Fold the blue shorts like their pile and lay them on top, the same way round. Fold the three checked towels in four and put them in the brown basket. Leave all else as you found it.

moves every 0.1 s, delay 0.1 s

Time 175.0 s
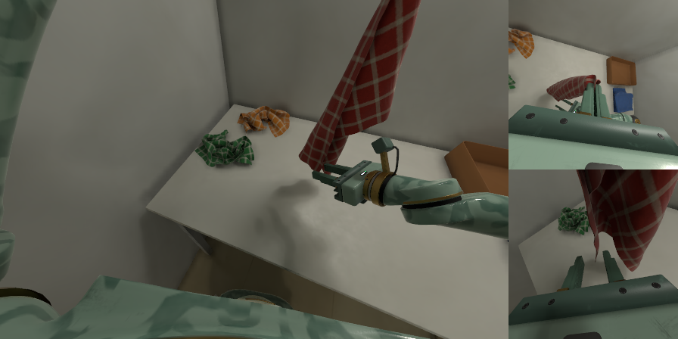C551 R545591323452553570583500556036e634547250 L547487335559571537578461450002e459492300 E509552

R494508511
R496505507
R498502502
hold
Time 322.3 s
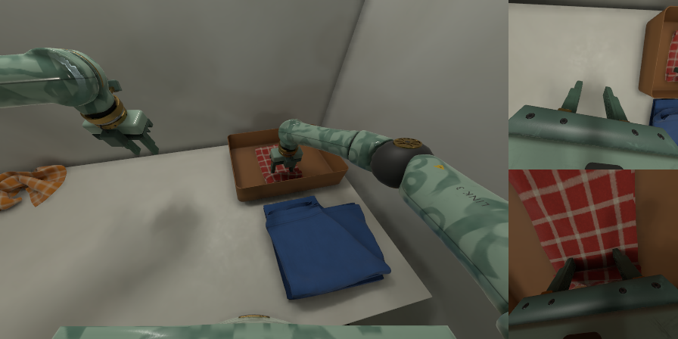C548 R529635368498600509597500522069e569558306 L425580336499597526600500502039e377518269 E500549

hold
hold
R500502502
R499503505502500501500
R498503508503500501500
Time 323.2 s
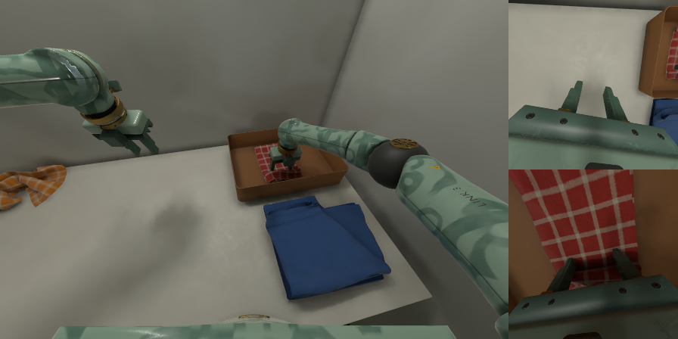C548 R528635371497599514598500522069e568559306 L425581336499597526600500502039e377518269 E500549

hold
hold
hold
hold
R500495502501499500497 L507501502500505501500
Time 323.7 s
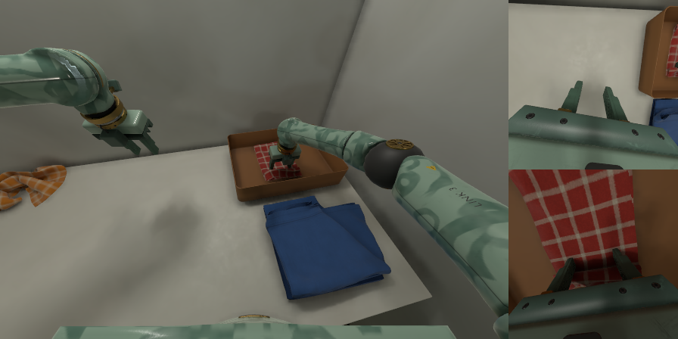C548 R528635373497599515598500522069e566559306 L425580336499597526600500502039e377518269 E500549

R500488503501497500500 L514503504499509502497
R500483504500496500497 L517503506499510502500
R500482503500497500495 L517503505499511502500
R500482502500497500500 L518503505498512502500
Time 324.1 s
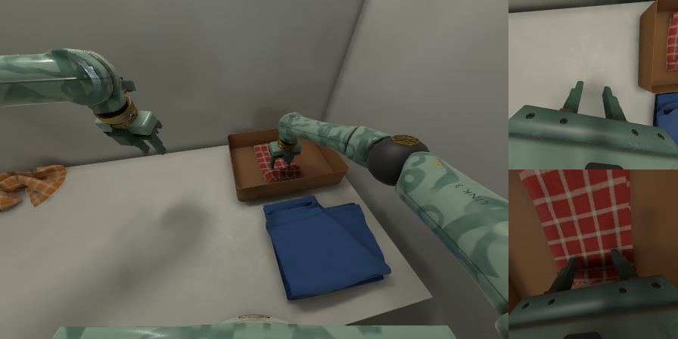C548 R528630374496599515597500526061e567557306 L431582338500597524599503490036e380517273 E500549

R501484502500496499497 L520504506498512502500
R502486502501493499500 L523505507499512501500
R502488500501490499497 L525505507500512501497
R504488499500488499500 L527505507500511500500
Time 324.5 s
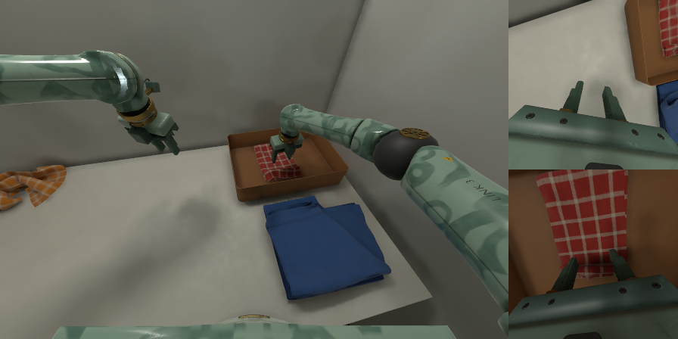C548 R528624375496599516594498534055e569554307 L440584341501598522596505472036e386517280 E500549

R505488499500486498497 L530506507500512500500
R506489499500484498500 L534507508501513499500
R507490498501483498496 L536508508501513499500
R509490497501482498500 L538508507501513499500
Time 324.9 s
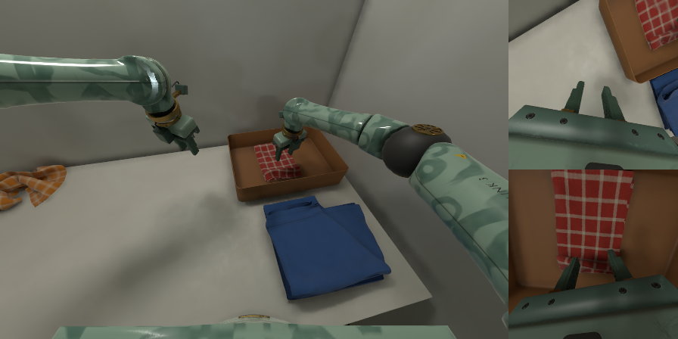C548 R531619375495599515584496554048e572552307 L453587345505598521589505455033e394519288 E500549

R510491496500482498497 L540509506500514499497
R510492495500481498500e513494498 L541510507500515499500
R510493495500481498496 L540511507501515499500
R510494495500481498500 L541511506501514499500e529509515
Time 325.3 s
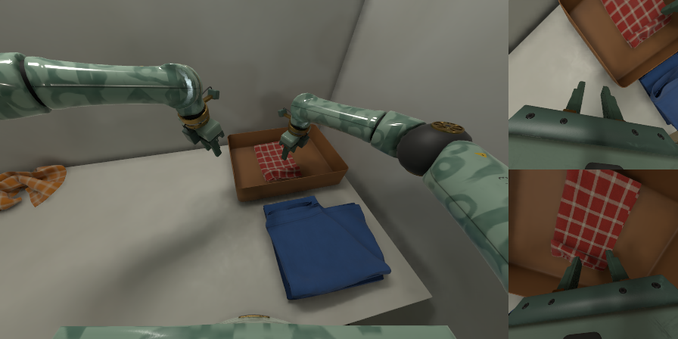C548 R535616373494599515566493575041e578550306 L470591349510598519578504437030e405523296 E500549

R509496494500481498497 L539512505501514499500e530510514
R508498494500481499500 L537513506501514499500
R507500494500482499497 L534514506501514499500
R505501494500483499500 L531516505502513500497
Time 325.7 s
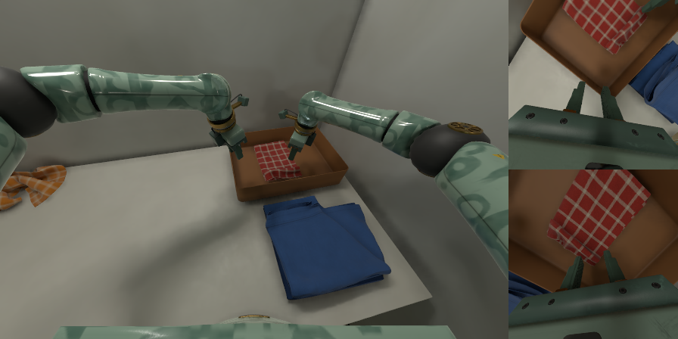C548 R538614371492599513543492590035e583550305 L487597352515597517563504422030e417528302 E500549

R506502494500483498497 L530517504502512500500
R506503493500483499500 L529517504502511500500
R505504493500484499500 L527518504502510500500
R505505493500485499500 L525518503502510500500
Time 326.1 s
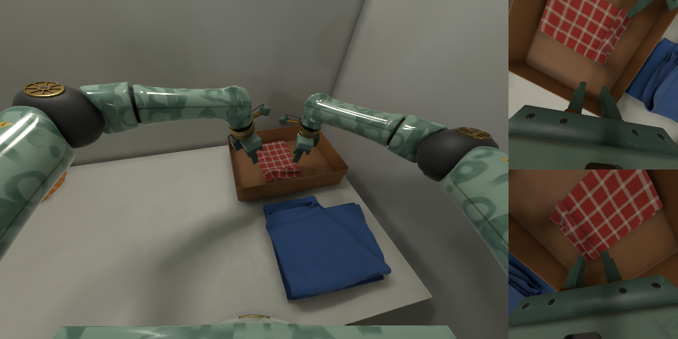C548 R541616368491599511518491598032e586551304 L499604354518597516548506413027e429535306 E500549

R504505493500486499495 L522517503501510500500
R504505493500487499500 L521517503501509500497
R504506494500488499500 L520517502502508500500
R504506494500488499500 L519517502502508500500
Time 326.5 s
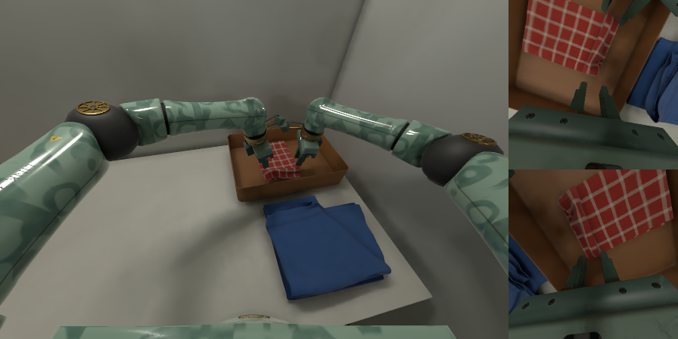C548 R543618366491599509498491600027e589553303 L509612355520597515535507407025e439542307 E500549

R503506494500489499497 L517516502501508500500
R503507494500490499500 L516516501501507499500
R503507494500490500500 L514515501501507499500
R502504496500494500500 L509509500501504500500
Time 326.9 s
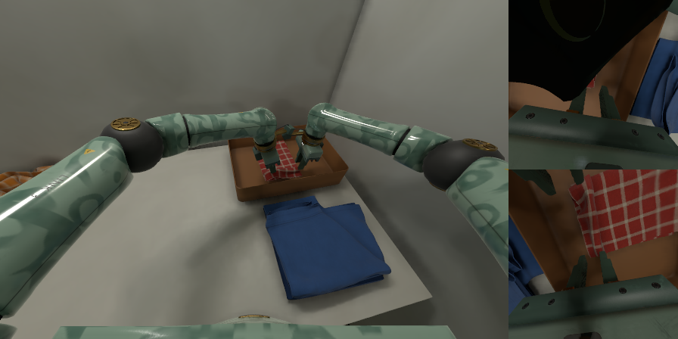C548 R544621363491599507481491598024e590555301 L516619356522597514524508403024e448549306 E500549

hold
hold
hold
R499503497 L499503500
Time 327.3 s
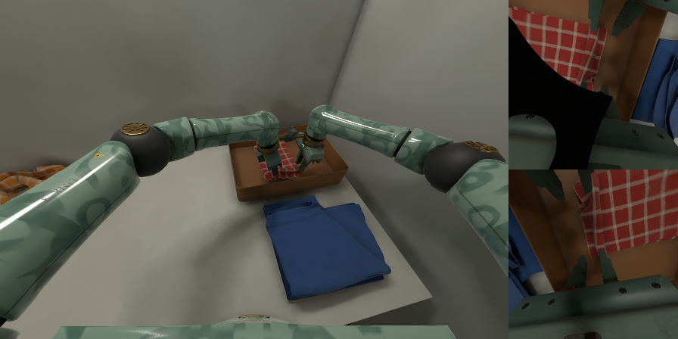C548 R545622363491599507478491597024e591556301 L518621356522597514522509403024e451551305 E500549

R500507495 L499508500
R500510495500500499500 L499512500
R500511496500500499497 L499513500499500500500
R499512496499500499500 L500513501
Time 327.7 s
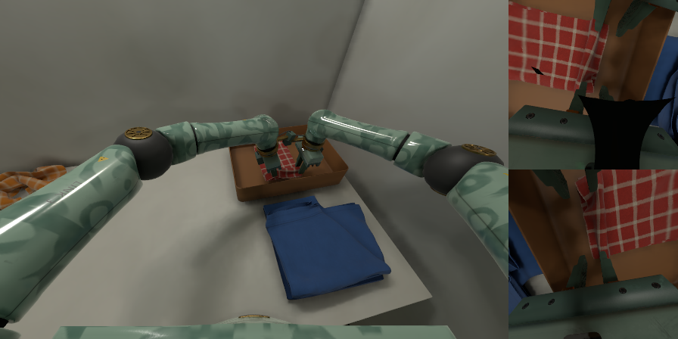C548 R544625361492599507478491597024e592557300 L517625357521597514522509403024e451553305 E500549

R500513497499500499500e496503501 L500514501499500499500
R500513499 L500514501
R499512501500500499500 L499513502
R499511502 L499511502
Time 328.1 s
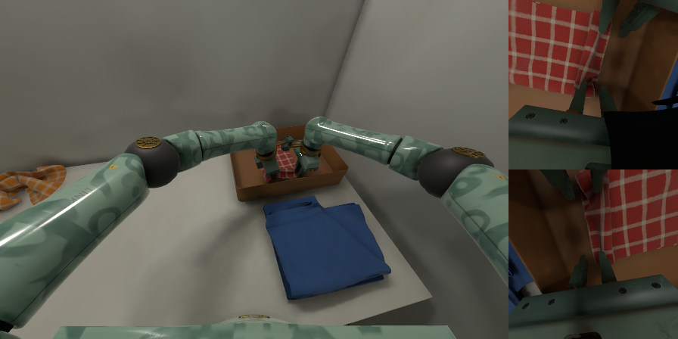C548 R544631361493600506478493597021e590559301 L517631357522597512522507403024e453557304 E500549

R499508503 L499508502
R500504502 L500504501
R499501500 L500501500
hold
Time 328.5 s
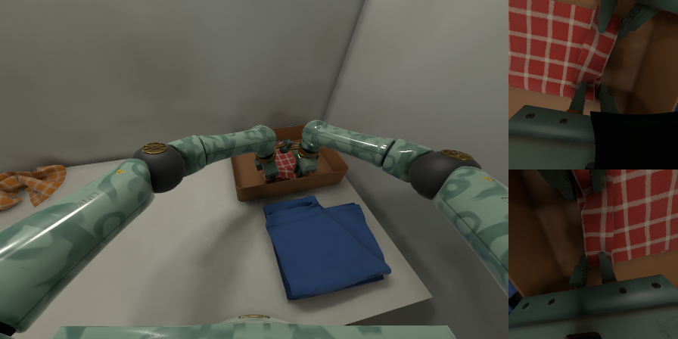C548 R544634362493600506478493597021e588561301 L517634358522597512522507403024e455560302 E500549

hold
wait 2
R500500500 L500500500
R500502500 L500502500
R500503500 L501503500
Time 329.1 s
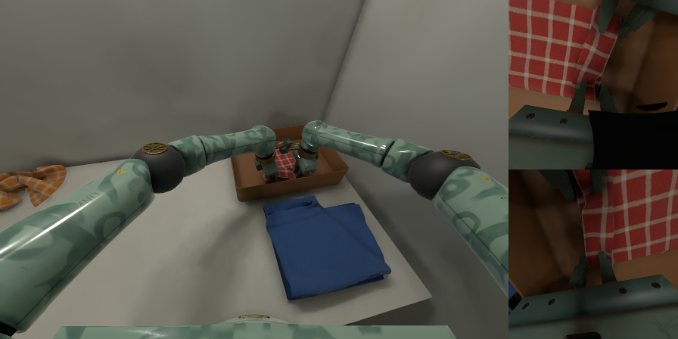C548 R544634362493600506478493597021e587561301 L517634358522597512522507403024e455560303 E500549

R500502500 L501502500
R500502499 L501502500
R499503499 L501502500
L501503499
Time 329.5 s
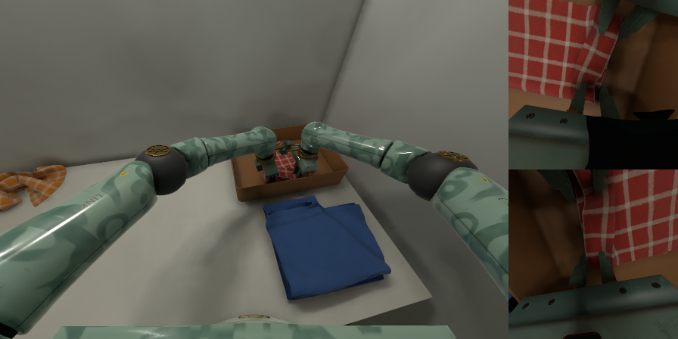C548 R544635362493600506478493597021e587562301 L517636359522597512522507403024e457561302 E500549

R500502500 L501503499
L500503500
R500502499500500500497 L500503500500500500497
R500503500 L500503501500500500496
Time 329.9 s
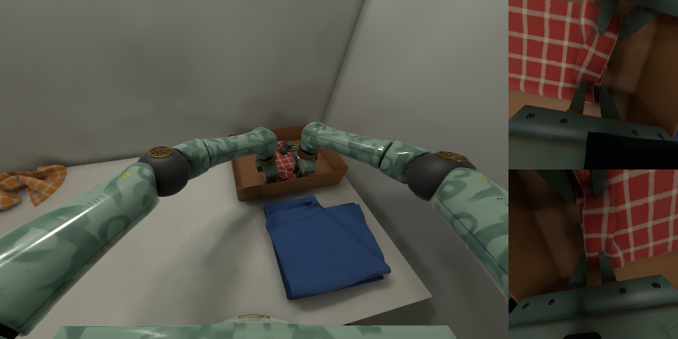C548 R544635362494600506478492597021e587562301 L517636359522597513522508403023e458561302 E500549

R500503501500500500497 L500502501499500500497
R499502501 L500502502
R499502502499500500497 L500503502500500500496
L500503502
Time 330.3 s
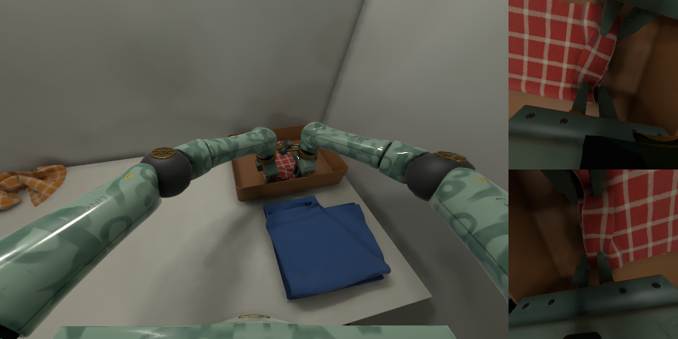C548 R544635363494600507478492597013e586562301 L517636360522597512522507403016e459562302 E500549

R500503502500500500497 L499502502500500500496
R500502502 L499502502499500500500
R500502502500500501497 L500503502499500500497
L499503503
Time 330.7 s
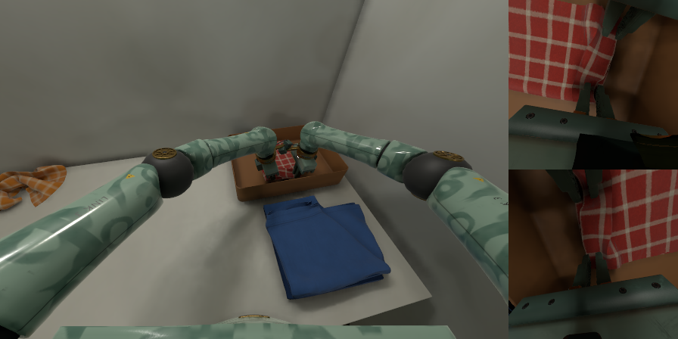C548 R544635364494600506478492597006e585562302 L517636360522597512522508403008e460562301 E500549

R500502502500500500497 L499502502500500500497
R499503503 L499502503
R499502503
R500502502 L499503502
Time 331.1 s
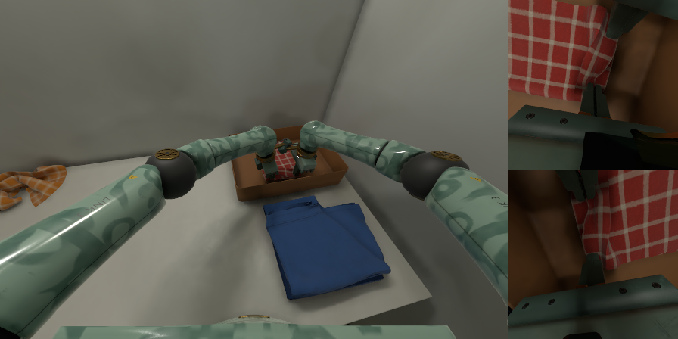C548 R543635364493600506478492597000e585562302 L517636361522597512522507403002e461562301 E500549

R500502502 L499503503
hold
R500503501
L499502500
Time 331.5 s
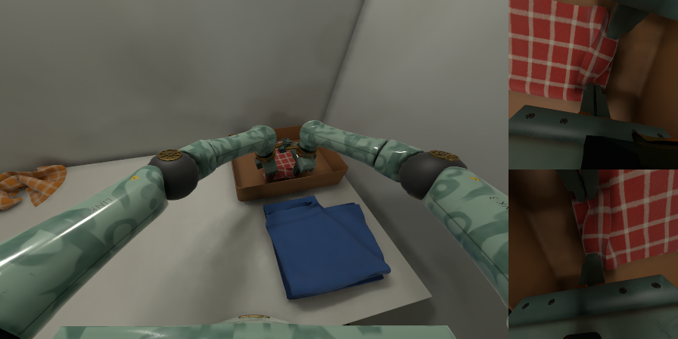C548 R543635365493600506478492597000e584562302 L517636362522597512522507403002e463562301 E500549

hold
L499503501
hold
hold
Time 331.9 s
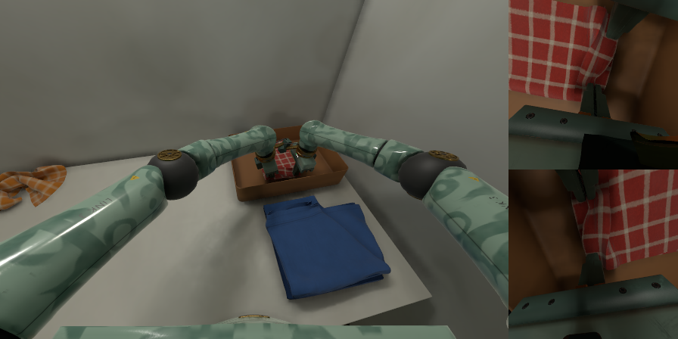C548 R543635365493600506478492597000e584562302 L517636362522597512522508403002e462562301 E500549

R501498500499500501500 L500498501500500499500
R501493500499500502507 L501493501501500498500
R501489501499500503500 L502489501501500496500
R502486500499500504508 L503485500502500496500
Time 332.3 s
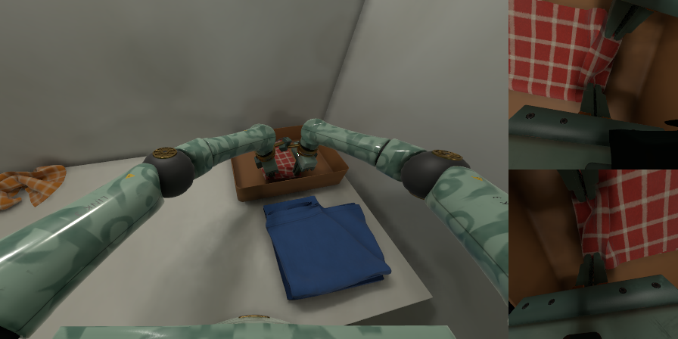C548 R543634365492599505478493597004e584562301 L517634362524596513522508403002e460561301 E500549

R502486500498499505500 L504482500503501495500
R502487500498499505510 L504482501503501494500
R502488500499500505500 L505482502503501494500
R502489500499500506508 L506482503503501494500
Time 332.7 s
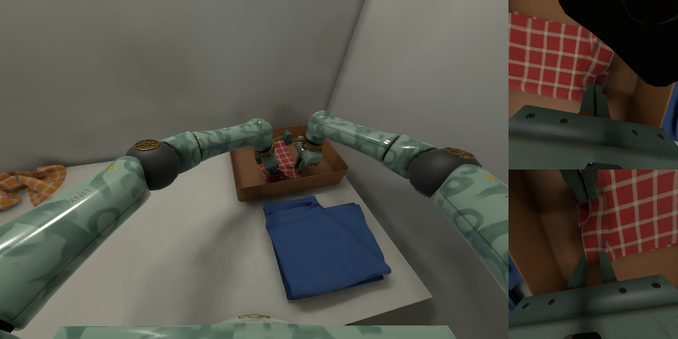C548 R544628365485599503477494597022e587560301 L519627363532593517522510403002e453559303 E500549

R502491500499500505500 L507483503503501494500
R503493500499500505506 L507485503503500495500
R502494501499500504500 L506487503502500496500
R502496500499500503500 L506489502502500496500
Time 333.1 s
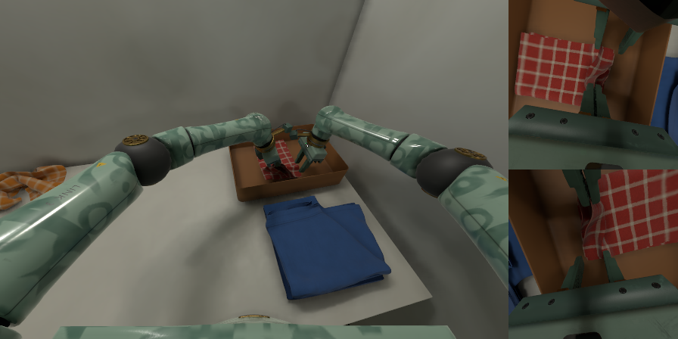C548 R545625365477597502478493597036e590559301 L522621364539590521522513403002e449557304 E500549

L503494501
R500499499500500501500
L500499500
hold
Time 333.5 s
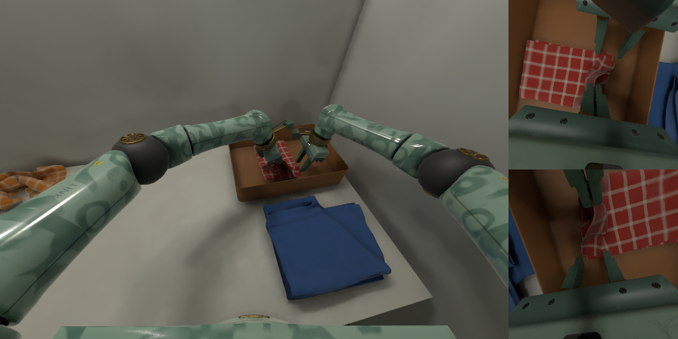C548 R546624365475597501478493597036e590559300 L523618365541588522522514403002e448556304 E500549

R500500500500500500497 L500501499
R499503499501500498500 L497506497499500502500
R498505497501500495500 L494512496498500504500
R498506496501500494500 L493514496498500504500
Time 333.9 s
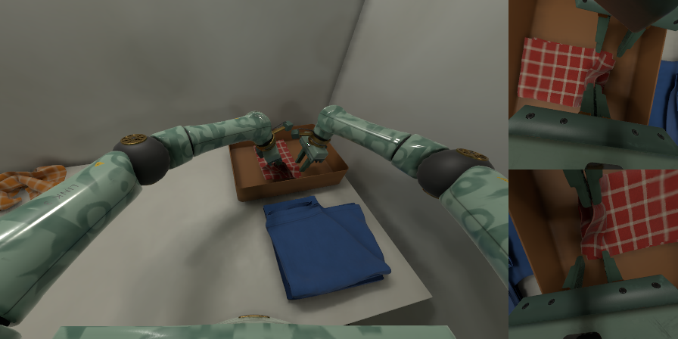C548 R545625365477597502478493597033e590560300 L522620364539589521522513403002e448556304 E500549

R498505497501500494496 L493514496498500504500
R498505497502500494500 L493514495497500505500
R498505497502500494500 L493514495497499505500e507501499
R498506496501500494500 L492515495497499505500
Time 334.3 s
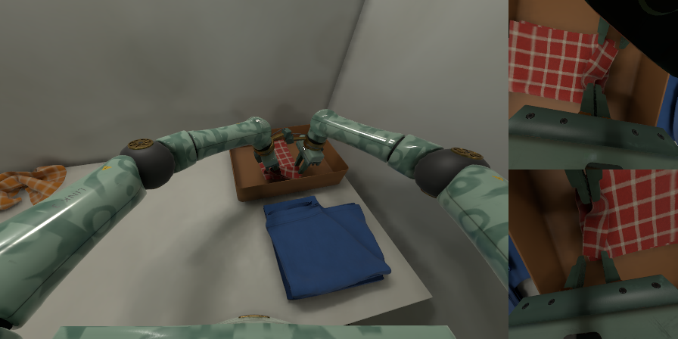C548 R545627364486599504477493597029e589560301 L519626363534593517521510403002e450559304 E500549

R498505497501500495500 L493513496498500505500
R499503498501500497500 L496508496
R500500499501500499497 L499502498
R500499499
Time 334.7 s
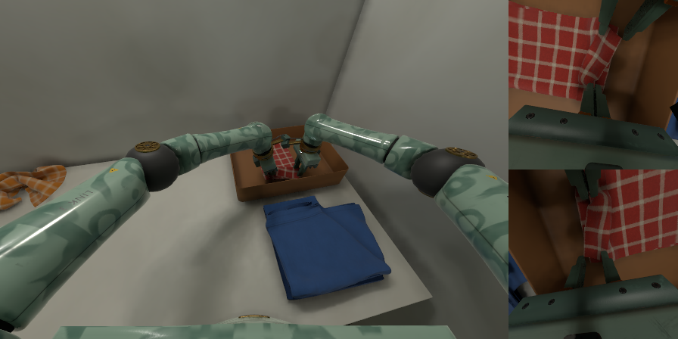C548 R544629363492600505477493597029e588560301 L517631361529595515521509403002e452560303 E500549

hold
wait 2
R498504497500501499503
R495509496500501498506
R494511495500501498500
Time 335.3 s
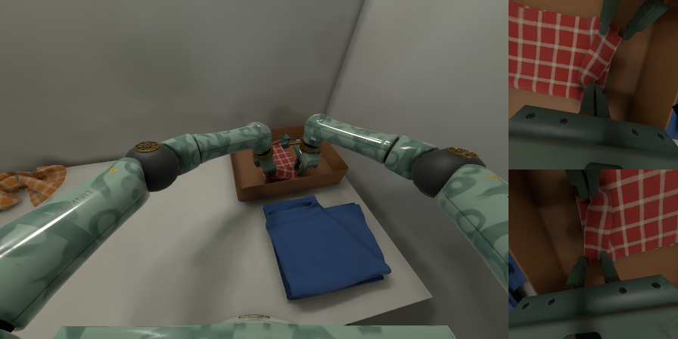C548 R544630363492600505478493597029e588560301 L517631361529595515521509403002e452560303 E500549

R494510495500500498500
hold
R499502499
hold
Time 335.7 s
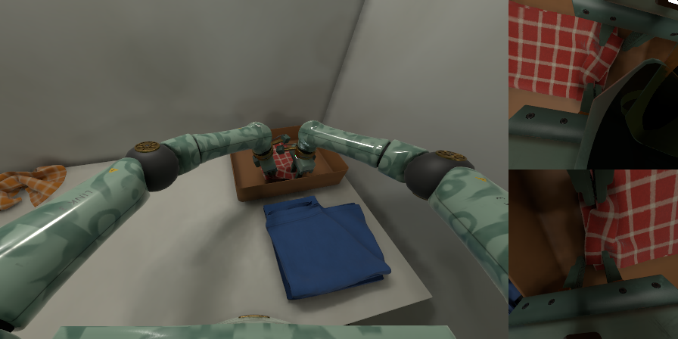C548 R542634361495600505478494597032e586562301 L517631361529595515521509403002e452560303 E500549

hold
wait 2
R500500499
R500502499
R500503500
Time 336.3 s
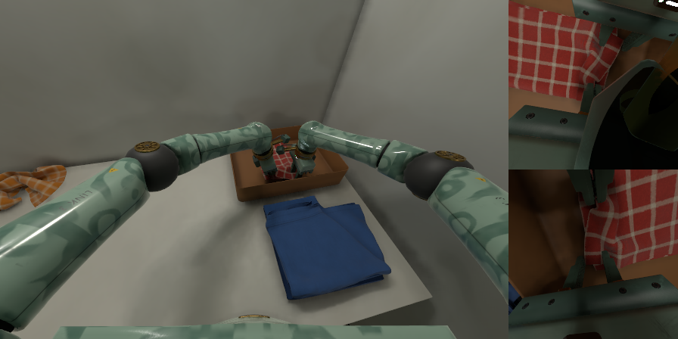C548 R542634361495600505478494597032e586562301 L517631361529595515521509403002e452560303 E500549

R500502500
R499502500
R499502499
hold
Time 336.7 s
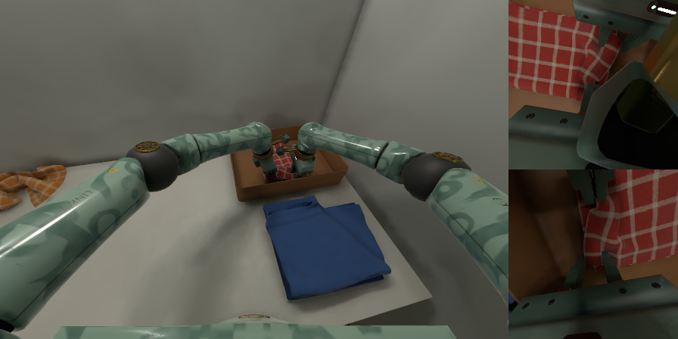C548 R542636361495600506478493597032e585563301 L517631361529595515521509403002e452560303 E500549

R500502500
R500502501502500500500
R499502502504500501500
R499502503505500501500
R499503503505500501500
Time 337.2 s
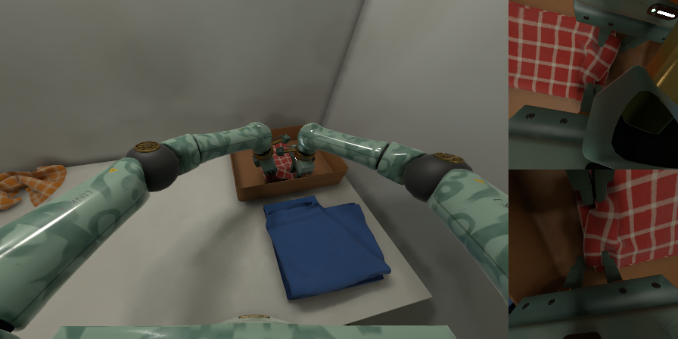C548 R542636362494599509478490597032e586563301 L517631361529595515521509403002e452560303 E500549

R499503503505500501500
R499503503505500501500
R500503503506500502500
R500503503505500502496
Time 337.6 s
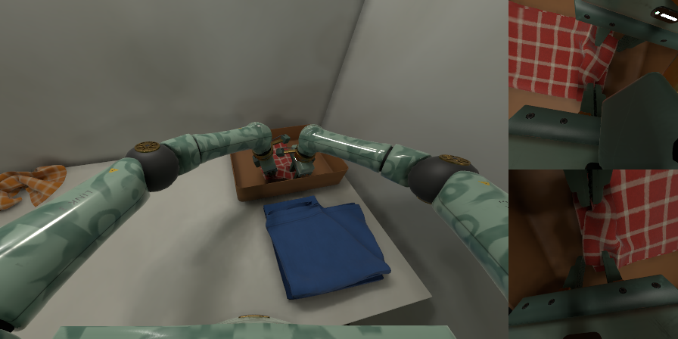C548 R541635363493599516478483596033e588563300 L517631361529595515521509403002e452560303 E500549

R500503503503500501500
R499502503502500500495
R499502503
R499501502501500501496
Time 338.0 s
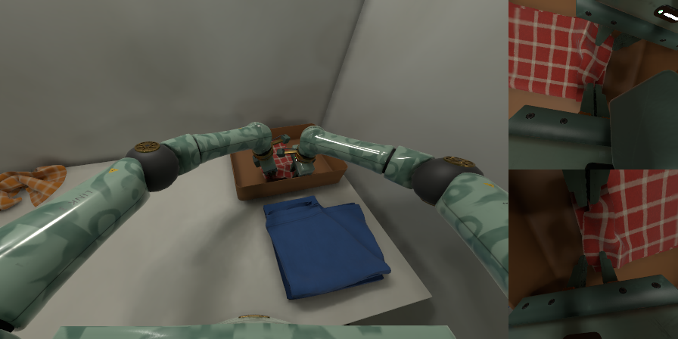C548 R541635364492598520478479595024e590564299 L517631361529595515521509403002e452560303 E500549

R499501502
R499501503501500500496
R499501503
R499501502500500500496
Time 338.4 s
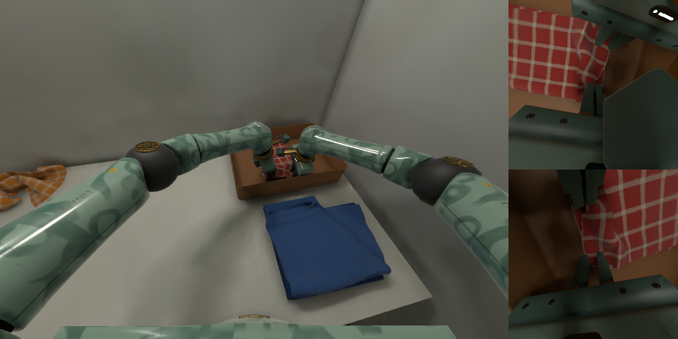C548 R541635365492597521478478595016e589564300 L517631361529595515521509403002e452560303 E500549

R500501502
R500501502500500500497
R499501503
R499501503500500500497
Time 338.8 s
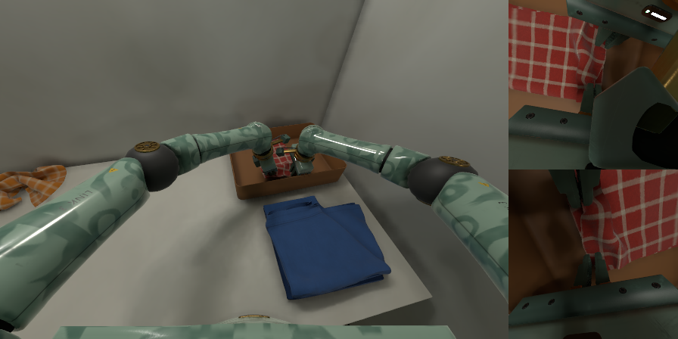C548 R541636366492598521478478595009e588564300 L517631361529595515521509403002e452560303 E500549

hold
R500501502
R499501502
R499501502
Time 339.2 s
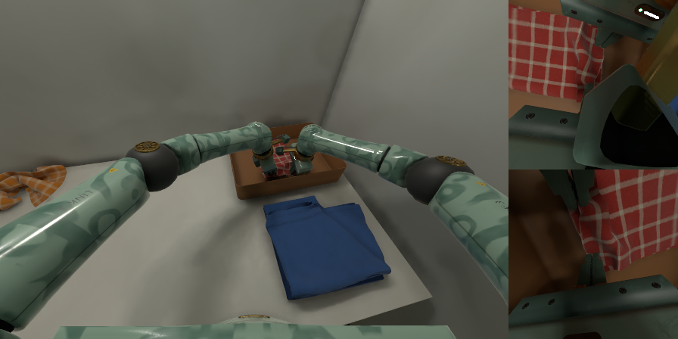C548 R540636367492598520478478595001e587564300 L517631361529595515521509403002e452560303 E500549

hold
R500501501
hold
R500502500
hold
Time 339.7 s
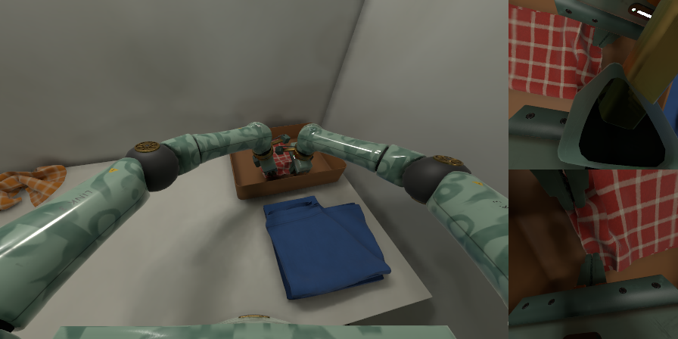C548 R540636368492598521478478595001e586564301 L517631361529595515521509403002e452560303 E500549

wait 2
R503492500500500502511 L499493504502500501500
R505482500500499504514 L498486508504501502500
R506477501500499505500 L499481509504501503500
R505477501499499505500 L499481508505502503500
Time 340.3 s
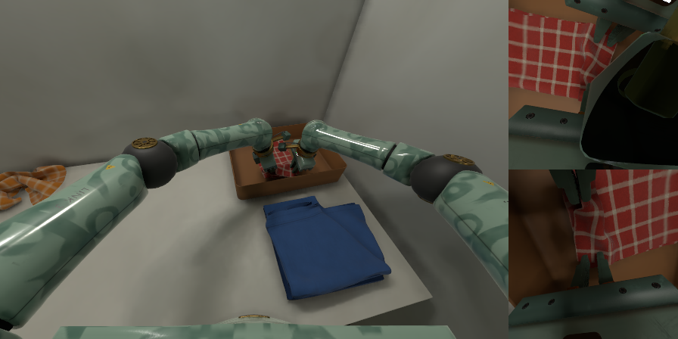C548 R541631368488597520479477595015e589563300 L516627363527595518520513403002e452558304 E500549

R505478502500500503500 L499480509506503503500
R506479503501501502504 L498479510507504504500
R507479503502501501500 L499477511508505505500
R508479504502501501500 L500476512509506505500
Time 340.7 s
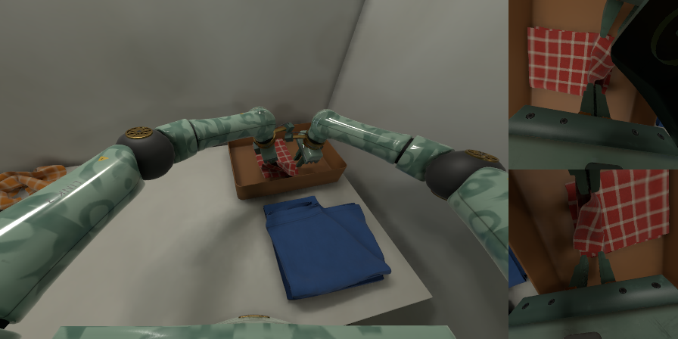C548 R544622369484596521480476595019e593559299 L516619368523594526515523404002e452553305 E500549

R507479505502501502500 L500475513509506505500
R507480506502502502504 L500474514509506505500e503483501
R508479507 L500472514509506505500e503482501
R508479507502501502503 L500470514509506505500e503483500
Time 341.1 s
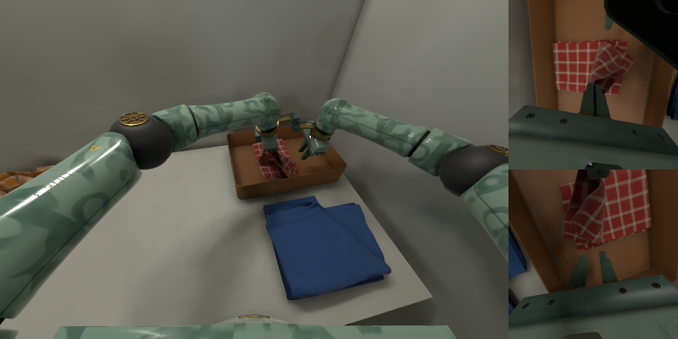C548 R547613372482595524483473595023e597555298 L516608373518592536504536407002e453546305 E500549

R507479507502502502500 L500468513510507505500
R506480506502502502500 L501467512510507505500
R505480506502502502500 L500466511511507506500
R504481506502501502505 L501465509511507506500
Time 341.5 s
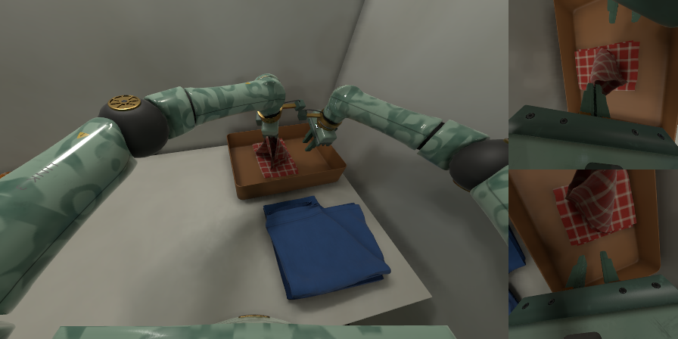C548 R550605375480594527486470594026e599552298 L516594379515587547491548413002e454540306 E500549

R502481504502501501500 L500464506510508507500
R501482503502502501500 L499464503509509507500
R500483502502502501500 L498462500508509508500e495477499
R500484502502502501503 L498461498507510509500e496476498
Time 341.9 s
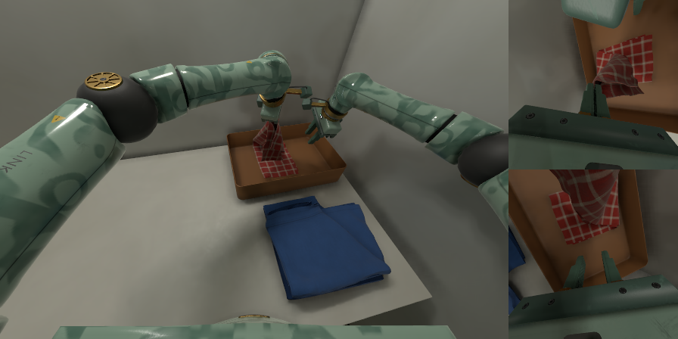C548 R551597377479593531489467594031e600549298 L516579382513581557476558422002e452532306 E500549

R500484501501502501500 L498460496507511510500e495476497
R499484501501502501500 L497459495508511511500
R499485501501502501500 L496458494508511511500
R499486501501502501504 L496458493507511510500
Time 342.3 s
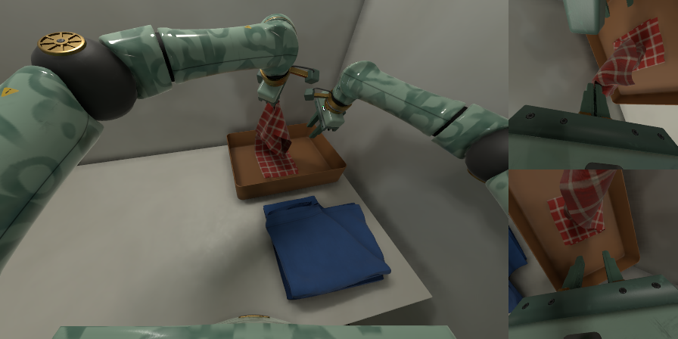C548 R551590378478592533492465593034e600546298 L515562380510576564455561435002e450522304 E500549

R500486502502502501500 L496457493507511510500
R499485502502502501500 L495456492508511511500
R499483501501503502500 L495457491508511511500
R498483501500503503500e500489501 L496459492507510510500e494478492
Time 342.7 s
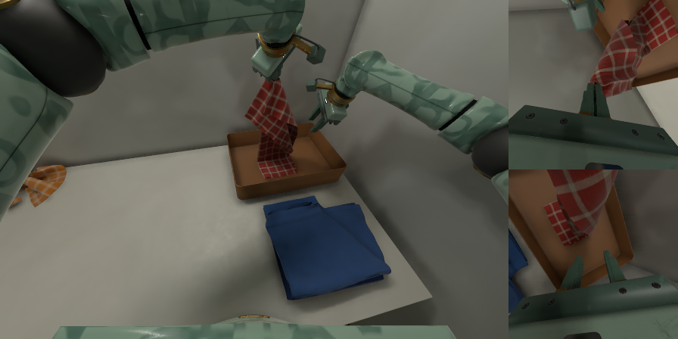C548 R550584378478591536495463593038e601544298 L513543377510571570436558450002e446512302 E500549

R499489501 L497474495504506507500
R500496500500500501503
hold
R500500500
